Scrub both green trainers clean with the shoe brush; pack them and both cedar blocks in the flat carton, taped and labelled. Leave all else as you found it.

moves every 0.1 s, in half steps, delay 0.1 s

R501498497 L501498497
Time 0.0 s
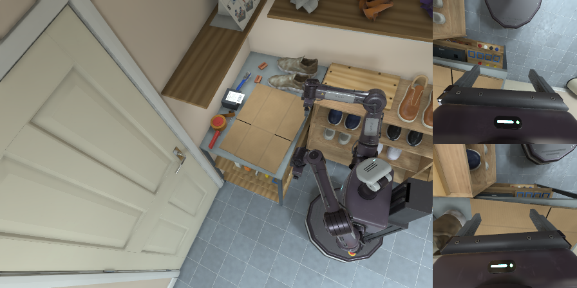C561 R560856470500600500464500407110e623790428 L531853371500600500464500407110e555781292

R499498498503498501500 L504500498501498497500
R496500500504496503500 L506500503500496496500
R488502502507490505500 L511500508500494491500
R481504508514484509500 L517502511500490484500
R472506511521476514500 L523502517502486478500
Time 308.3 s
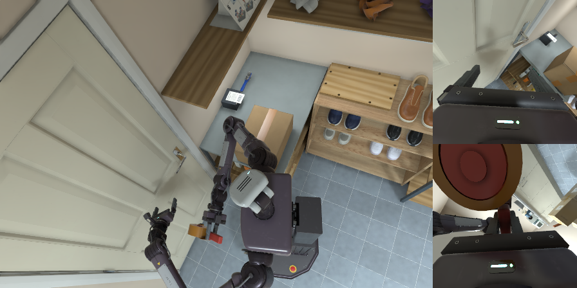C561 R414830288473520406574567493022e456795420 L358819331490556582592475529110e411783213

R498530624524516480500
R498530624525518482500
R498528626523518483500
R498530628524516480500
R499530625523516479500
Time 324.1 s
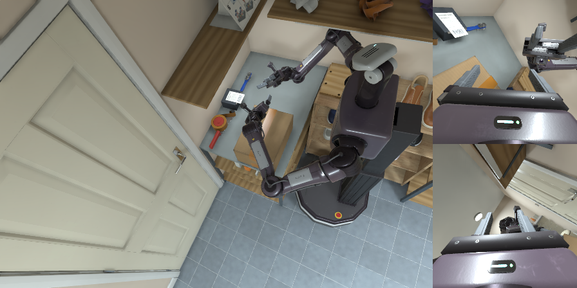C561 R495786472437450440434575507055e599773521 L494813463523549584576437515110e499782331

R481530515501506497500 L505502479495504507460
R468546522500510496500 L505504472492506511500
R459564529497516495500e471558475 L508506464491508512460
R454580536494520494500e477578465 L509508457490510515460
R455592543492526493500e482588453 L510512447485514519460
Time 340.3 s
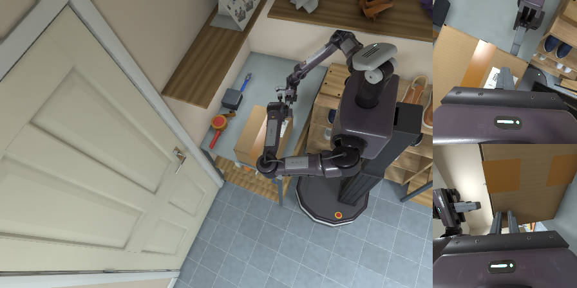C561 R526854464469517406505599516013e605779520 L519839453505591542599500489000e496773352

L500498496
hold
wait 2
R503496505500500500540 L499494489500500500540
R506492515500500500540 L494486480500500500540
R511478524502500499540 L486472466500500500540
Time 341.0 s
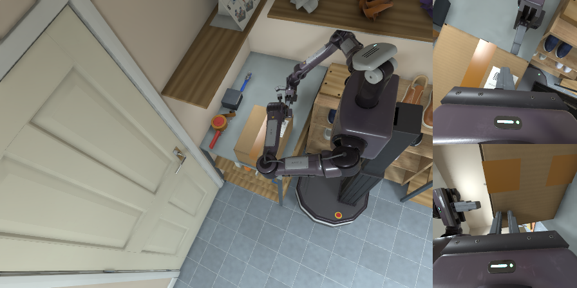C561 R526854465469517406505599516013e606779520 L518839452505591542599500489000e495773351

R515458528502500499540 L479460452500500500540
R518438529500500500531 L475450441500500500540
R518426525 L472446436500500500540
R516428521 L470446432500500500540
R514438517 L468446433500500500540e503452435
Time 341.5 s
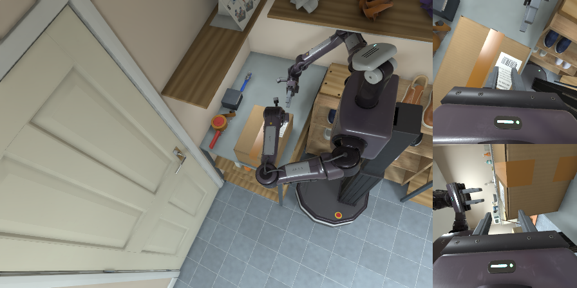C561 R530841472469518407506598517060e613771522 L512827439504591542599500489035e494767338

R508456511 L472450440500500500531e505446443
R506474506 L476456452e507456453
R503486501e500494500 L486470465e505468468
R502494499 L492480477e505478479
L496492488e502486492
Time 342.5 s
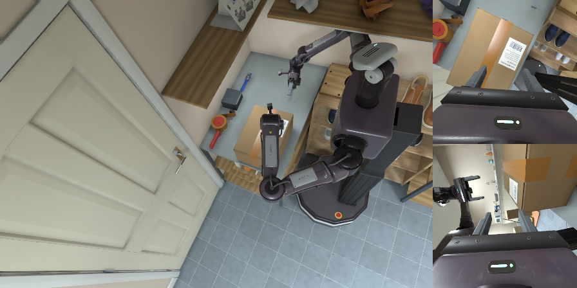C561 R532831476469517406506598516060e618765523 L504814424504591542599500489080e497754321

hold
hold
hold
hold
hold
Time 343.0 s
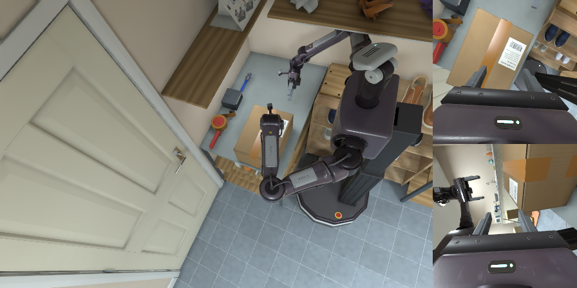C561 R532831476469517406506598516060e618765523 L504814424504591542599500489080e497754321

hold
hold
hold
hold
hold
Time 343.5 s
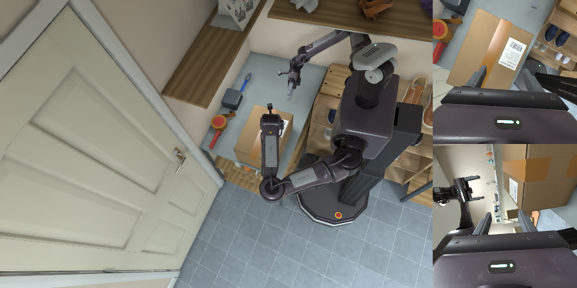C561 R532831476469517406506598516060e618765523 L504814424504591542599500489080e497754321

done
